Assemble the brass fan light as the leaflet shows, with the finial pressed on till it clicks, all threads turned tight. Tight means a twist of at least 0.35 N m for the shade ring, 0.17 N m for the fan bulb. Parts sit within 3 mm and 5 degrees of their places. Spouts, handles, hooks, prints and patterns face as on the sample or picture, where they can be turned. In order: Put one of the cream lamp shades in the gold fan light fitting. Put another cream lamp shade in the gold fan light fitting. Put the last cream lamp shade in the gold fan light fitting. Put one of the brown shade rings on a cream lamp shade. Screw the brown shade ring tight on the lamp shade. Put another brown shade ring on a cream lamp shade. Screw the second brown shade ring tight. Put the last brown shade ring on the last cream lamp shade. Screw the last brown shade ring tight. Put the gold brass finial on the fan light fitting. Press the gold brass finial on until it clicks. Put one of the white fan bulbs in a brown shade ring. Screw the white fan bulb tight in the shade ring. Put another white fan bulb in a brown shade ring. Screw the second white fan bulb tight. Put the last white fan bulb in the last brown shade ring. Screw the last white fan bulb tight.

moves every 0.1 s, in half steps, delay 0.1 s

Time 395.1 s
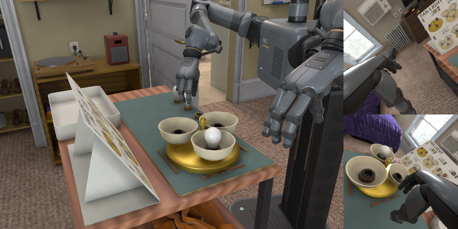C524 R514594499500600500465500406055t516510623i527583625m506582624r487540567e536528612 L557560368500600500588500548096t517513622i529394623m506393625r482393621e639574399

R495508578502460500500
R497508579502460500500
R498508581502460500500
R500508586502460500500
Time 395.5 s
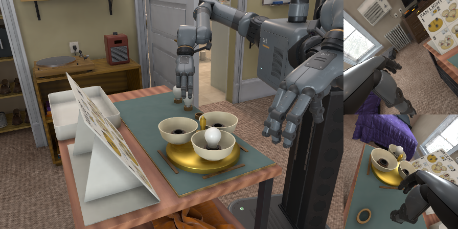C524 R514595516499600500493499400055t516510623i527583625m506582624r487540567e546529623 L557560368500600500588500548096t517513622i529394623m506393625r482393621e639574399

R501512588502462498500e540506536
R503514590502462498500e539504532
R505516587502464498500
R505518570502472498500
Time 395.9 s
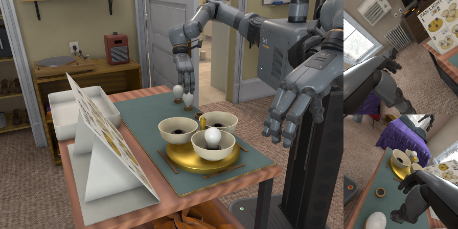C524 R514598535499600499521499402055t516510623i527583625m506582624r487540567e554531631 L557559368500600500588500548096t517513622i529394623m506393625r482393621e639574399

R503520549502480498500
R501514525502488500500
hold
hold
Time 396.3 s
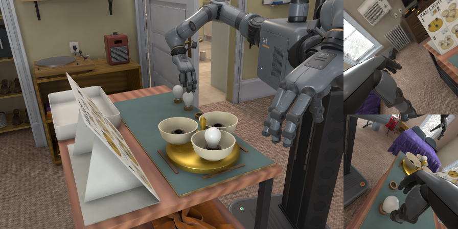C524 R515601543500600499533499406055t516510623i527583625m506582624r487540567e557532633 L557559368500600500588500548096t517513622i529394623m506393625r482393621e639574399

hold
R500508502
R500516502
R500524500
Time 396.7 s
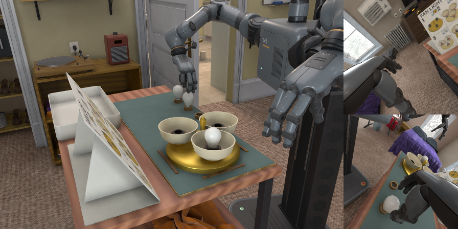C524 R515602544500600500533500406055t516510623i527583625m506582624r487540567e556532633 L557560368500600500588500548096t517513622i529394623m506393625r482393621e639574399

R500530500
R500532500
R500528500
R500522500
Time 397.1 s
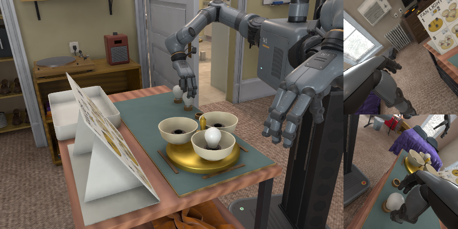C524 R515608543500600500533500406055t516510623i527583625m506582624r487540567e555534632 L557560368500600500588500548096t517513622i529394623m506393625r482393621e639574399

R500516500
hold
hold
hold
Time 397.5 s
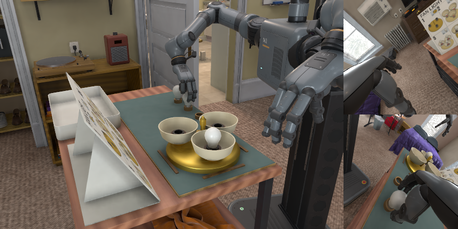C524 R515611543500600500533500406055t516510623i527583625m506582624r487540567e554535632 L557560368500600500588500548096t517513622i529394623m506393625r482393621e639574399

Rt501506500i499494500m500495500
Rt501512500i499489500m500489500
Rt500512500i499488500m500489500
Rt500503500i500497500
Rt501506499m500500499r500500499
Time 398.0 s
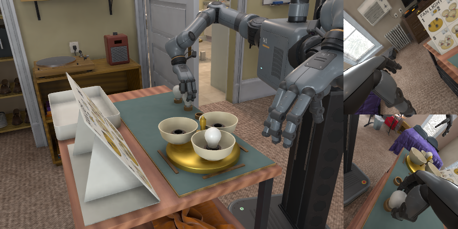C524 R515611543500600500533500406042t516516624i526575625m506574625r487540567e554535632 L557560368500600500588500548096t517513622i529394623m506393625r482393621e639574399

Rt501514498i500496499m500498499r500500497
Rt502519496i499492498m500495498
Rt501517497r500500497
R500490500t501518497i499488498m500491498r500500497
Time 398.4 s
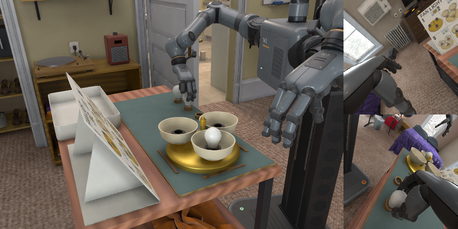C524 R515611544500600500533500406041t517518623i526576625m506575624r487540564e554535632 L557560368500600500588500548096t517513622i529394623m506393625r482393621e639574399

R500470500r500500497
R499456484500496500500t502518497r500500497
R495454454500490500500i499490498r500500497e469486473
R490460427500484498500
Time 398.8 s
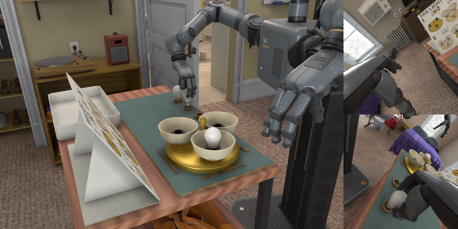C524 R515605541499600500535500406040t516518624i526575625m506574624r487540560e552533630 L557559369500600500588500548096t517513622i529394623m506393625r482393621e639574399

R487466410500480498500r500501498
R487470402500476500500
R487474402500474500500e427504416
R487474400500472502500r500501499e433502407
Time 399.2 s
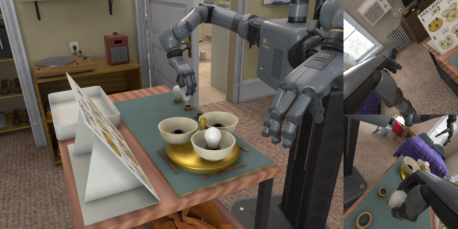C524 R512597522500600500549500413040t516518624i526575624m506574624r487541558e536534615 L557560368500600500588500548096t517513622i529394623m506393625r482393621e639574399

R487476400500472502500e442502403
R487476400500472500500e449506396
R485476399498472500500e456508390
R487476400498472500500
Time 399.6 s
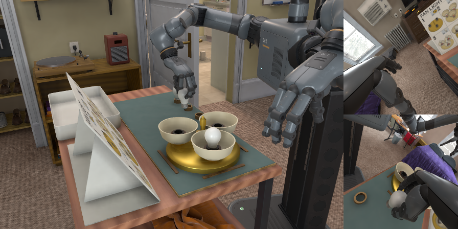C524 R509592500500600501567500425040t516518624i526575624m506574624r487542557e525535592 L557560368500600500588500548096t517513622i529394623m506393625r482393621e639574399

R487476402500472502500
R487478402500472502500
R485482399500474500500e502504364
R487492402500476500500
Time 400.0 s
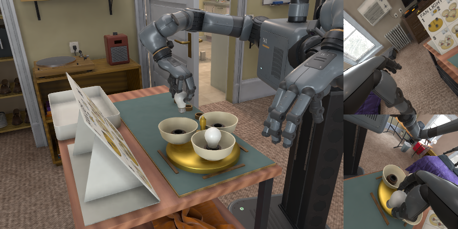C524 R505587479500600500581500441040t516518624i526575624m506574624r487542557e522537565 L557560368500600500588500548096t517513622i529394623m506393625r482393621e639574399

R487504410500480502500
R491518431498484502500
R494528458498490502500
R495526483500494502500
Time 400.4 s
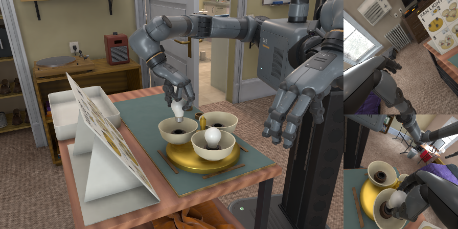C524 R503589462501600500589500453040t516518624i526575624m506574624r487542557e528541541 L557560368500600500588500548096t517513622i529394623m506393625r482393621e639574399

R496514497
R500502500500500500500
hold
hold
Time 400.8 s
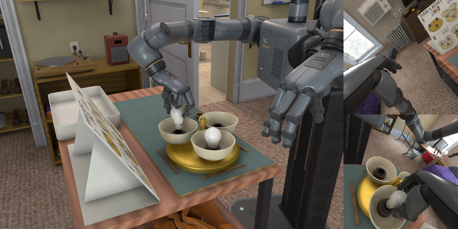C524 R503592460500600500589500455040t516518624i526575624m506574624r487542557e529542539 L557560368500600500588500548096t517513622i529394623m506393625r482393621e639574399

R498508500
R496516499
R496520499
R498518498
